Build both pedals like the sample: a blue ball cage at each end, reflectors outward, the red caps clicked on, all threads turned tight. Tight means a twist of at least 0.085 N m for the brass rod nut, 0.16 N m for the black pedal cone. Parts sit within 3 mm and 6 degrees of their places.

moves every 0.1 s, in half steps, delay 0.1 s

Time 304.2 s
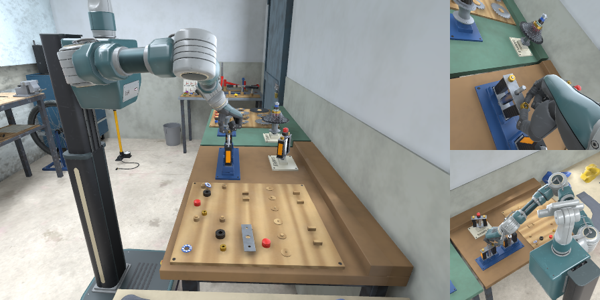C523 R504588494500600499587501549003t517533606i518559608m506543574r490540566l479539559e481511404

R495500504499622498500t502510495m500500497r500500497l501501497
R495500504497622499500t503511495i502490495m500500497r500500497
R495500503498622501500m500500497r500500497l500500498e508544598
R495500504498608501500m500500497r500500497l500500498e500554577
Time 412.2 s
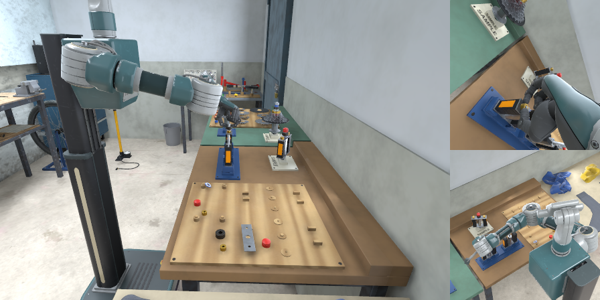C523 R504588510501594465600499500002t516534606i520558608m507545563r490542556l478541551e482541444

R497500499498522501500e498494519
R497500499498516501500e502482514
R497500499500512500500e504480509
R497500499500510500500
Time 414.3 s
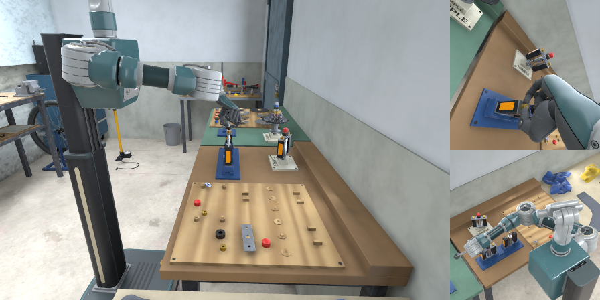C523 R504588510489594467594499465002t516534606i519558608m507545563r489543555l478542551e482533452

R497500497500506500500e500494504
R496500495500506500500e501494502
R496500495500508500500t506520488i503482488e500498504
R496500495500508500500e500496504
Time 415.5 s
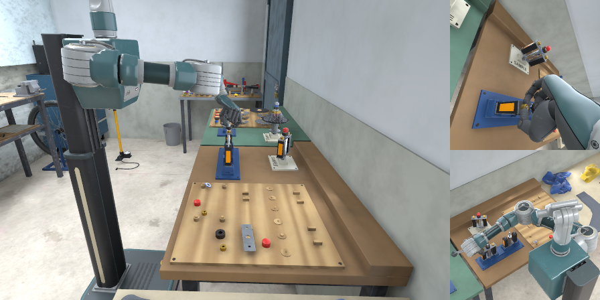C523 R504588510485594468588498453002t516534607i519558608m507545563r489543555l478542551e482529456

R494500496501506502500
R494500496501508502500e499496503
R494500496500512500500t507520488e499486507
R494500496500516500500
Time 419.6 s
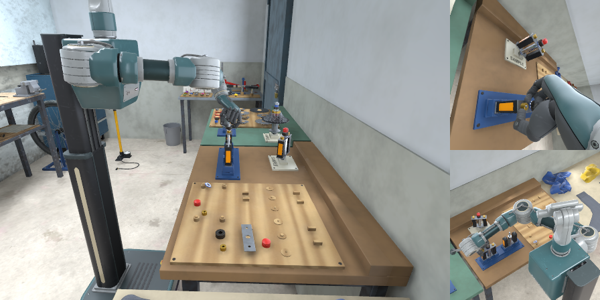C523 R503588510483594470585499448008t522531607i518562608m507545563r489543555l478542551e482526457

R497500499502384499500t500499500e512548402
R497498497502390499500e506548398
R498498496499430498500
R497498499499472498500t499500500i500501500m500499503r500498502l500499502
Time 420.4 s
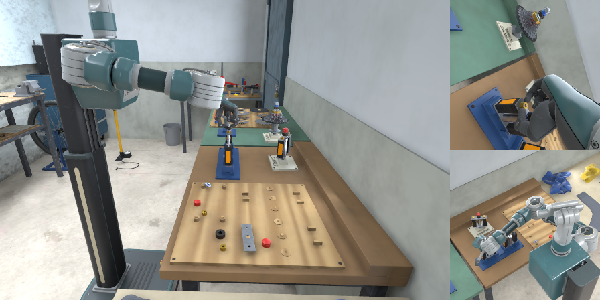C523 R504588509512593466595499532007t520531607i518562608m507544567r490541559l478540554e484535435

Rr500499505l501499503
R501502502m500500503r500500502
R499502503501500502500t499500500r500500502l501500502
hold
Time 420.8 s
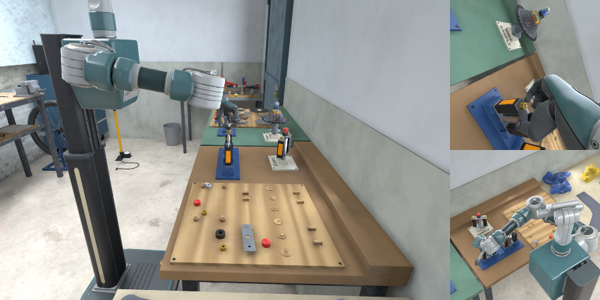C523 R504588509512593466595499532007t518531607i518563608m507544573r490540565l478539557e484535435

hold
Ri500500499l500501501
hold
Rt500505500i500495500e498510496
R498500501499500498500
Rt500499500i500495500e496516502
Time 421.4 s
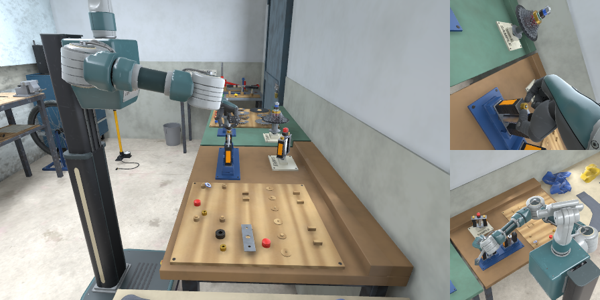C523 R504588510511594467595500532005t517532607i518562608m507544574r490540566l479539559e484536435

Rt501501498i501497498
Rt501510494i502491494m500500498r500500498l500500498
Rt502517490i503486490m500500497r500500497
Rt501514493i502488493m500500497l501500497
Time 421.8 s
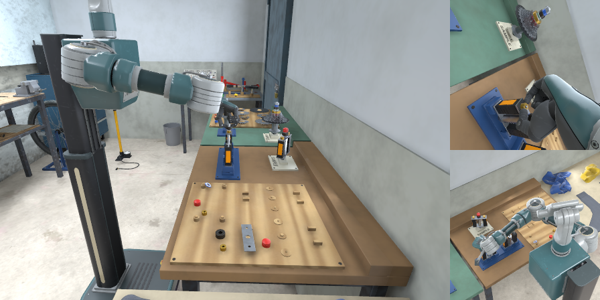C523 R504588510512593466595500532003t518534606i519558607m507544574r490540565l479539559e484538435

Rm500500497r500500497
R498498501500506500500t502514493i503487493m500500497r500500497l501501498
R498498501500516500500t502515492i503486492m500500497l501501498
R498498501500524500500i503485492m500500497r500500497l500500498
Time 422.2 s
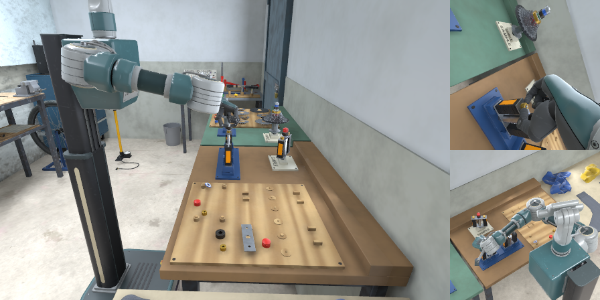C523 R504588510511594466595499530002t518534606i518558608m507544569r490540561l479540556e484538436

R498498501500526500500t502516491i503485491m500500497l500500498
R498500501500528500500m500500497r500501497l500500498
R497500499500528500500t502517490i503485490m500500497l500501498
R497500499500528500500r500501498
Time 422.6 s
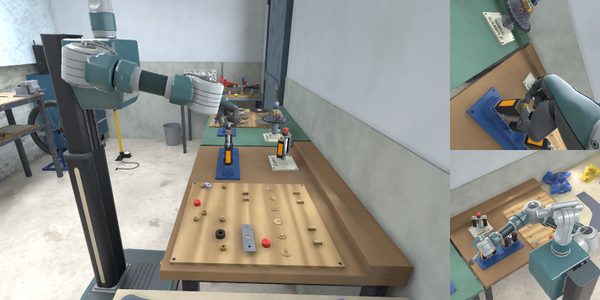C523 R504588510506594465599499513002t517534606i519558608m507544566r490540558l479540553e483540441

R498500501500526500500t503518490i503484490m500501498r500501499l500501499
R498498501500526500500r500501499l500501499
R498498501500526500500t504518489i504484490r500501499e497494523
R497498499500528500500t505519488i504483489r500501499e503474521
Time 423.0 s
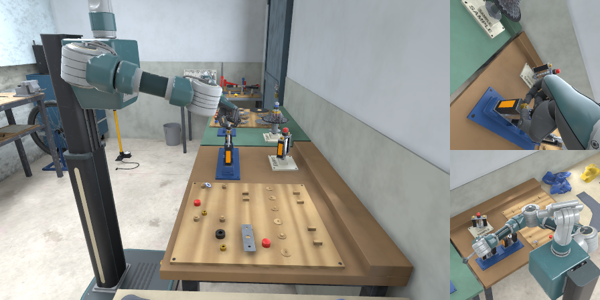C523 R504588510499594465600499493002t516535607i518558607m507545563r490542557l478542551e481542445

R497498499500528500500e505464524
R498498501500524500500e503468521
R496498502500516500500e501480513
R496498502500510500500e501482513
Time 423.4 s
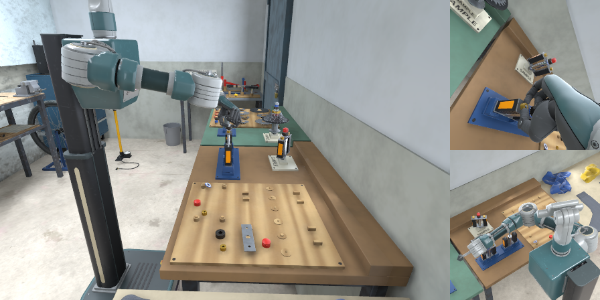C523 R504588509493594466597498475002t516535606i518557607m507545563r490542556l478542551e482537450

R496498502500510500500e501486511
R496498502500510500500e500490509
R496498502500508500500e500492509
R496498502501512502500e501484511
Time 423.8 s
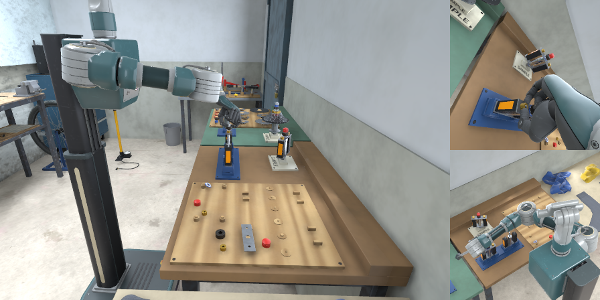C523 R504588509490594467594498467002t516535606i518558607m507545563r490542556l478542551e482534451

R497498503501520502500e499480516
R497498503500522500500e498480519
R497498503500516500500
R497498503500512500500e498492510
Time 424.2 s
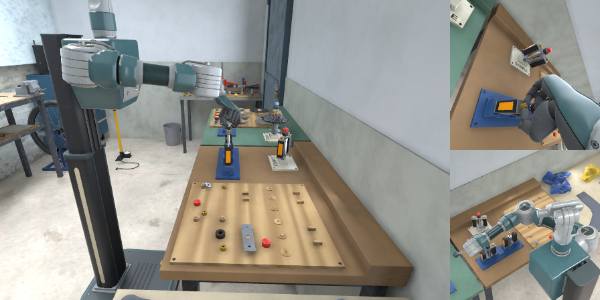C523 R504588509487594468590498456002t515535607i518558607m507545563r490542556l478542551e482530454

R497498503501510502500
R497498503500508500500e499488512
R497498503500508500500e499488507
R499498503500512500500e498490510
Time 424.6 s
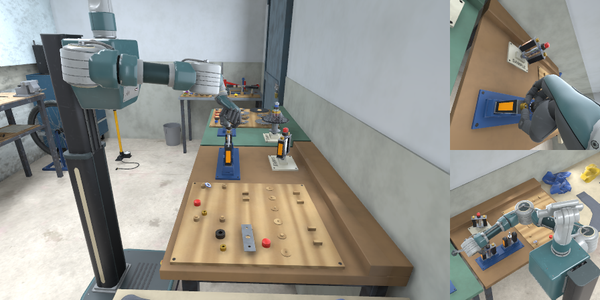C523 R503588509484594470587498450002t515535607i518557607m507545563r490542556l478542551e482529456

R499498503501520502500e497488517
R497498503501520502500
R497498503500512500500
hold
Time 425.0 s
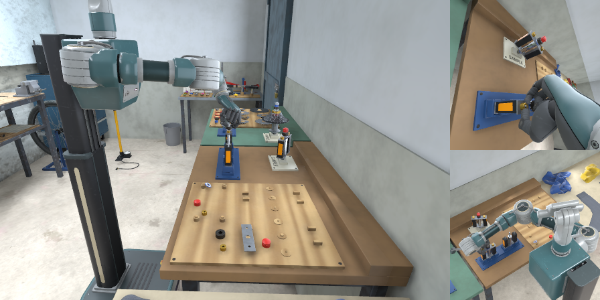C523 R503588509481594472580498440001t514535607i518557607m507545563r490542556l478542551e481526458

Rt508519487i504484490
hold
R498500501500500500500
hold
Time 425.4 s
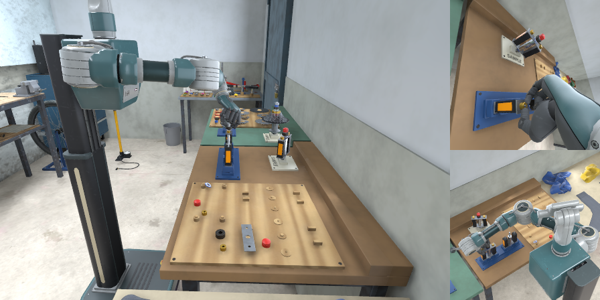C523 R503588509481594472579498439001t516535606i518557607m507545563r490542556l478542551e481527458

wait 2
R503500505501498502500t505517490i503486492
R503500507t502508496i501493497
Rt500499500i500499500
R502500508500498500500i500501500
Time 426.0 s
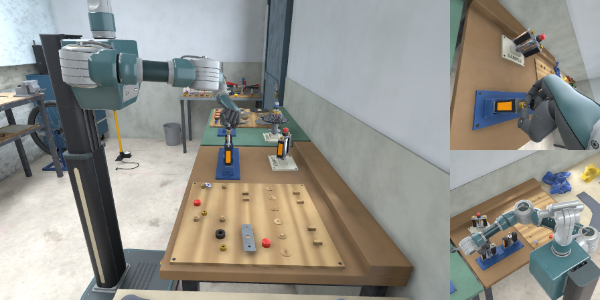C523 R503588509480594472579499439001t516535606i518557608m507545563r490542556l478542551e481527458

Rt501498500i500502500
Rt501498500i500502499
Rt501497499i500502499
hold
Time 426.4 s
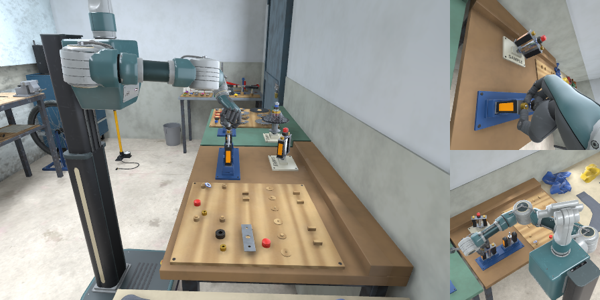C523 R503588510481594472580499440005t516532607i518560608m507545563r490542556l478542551e481527458

Rt501500500
Ri500501500m500499505r500500503l501498502
Rm500499506r500499504l500499503
Rm500500507r500498507l500498506
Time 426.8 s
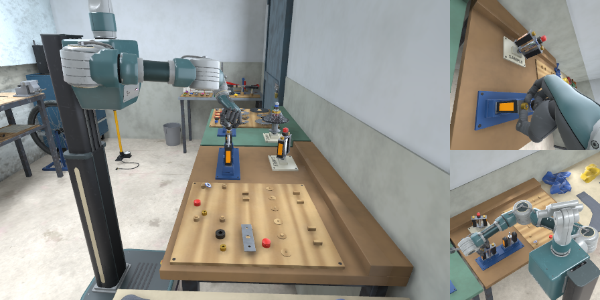C523 R503588510480594472580499440007t517531607i518562607m507544566r490542558l478541552e481527458

Rm500500506r500500504l500499504
Rm499500505r500500504l500500502
R497500499500498500500l501500502
R499500498500484500500
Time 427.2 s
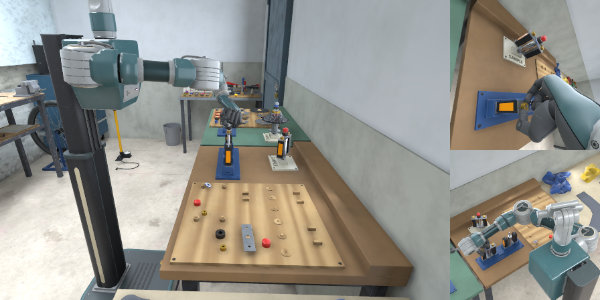C523 R503588510480594472580499440007t517531607i518562607m506544573r490541563l478540557e481527458

R500500500500466500500m500500501r500500502e506508480
R500498500500440500500r500499501l500500501e509526458
R497500499500416500500r500499501l500500501e513532437
R497498497499404498500e512532422
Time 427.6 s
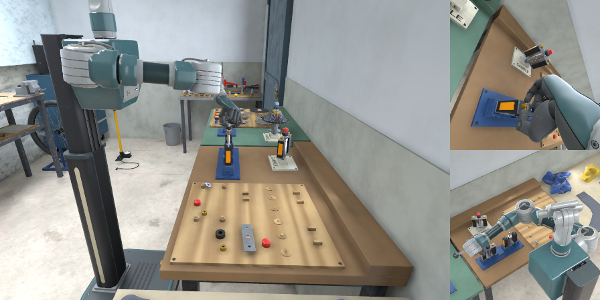C523 R504588510489594467595499468007t517532607i518562607m506544574r490541565l479539559e482529454

R497498499502402499500e508538413
R497498499502404499500e503536406
R497500499500410500500
R497500499499442498500
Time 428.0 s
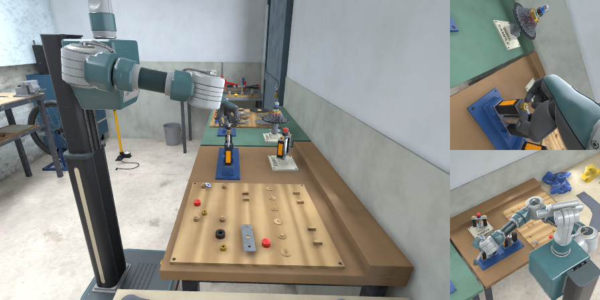C523 R504588510513594467593499536007t517531607i518562607m506544574r490540566l479539559e484536436

R498500501500476500500
hold
hold
hold
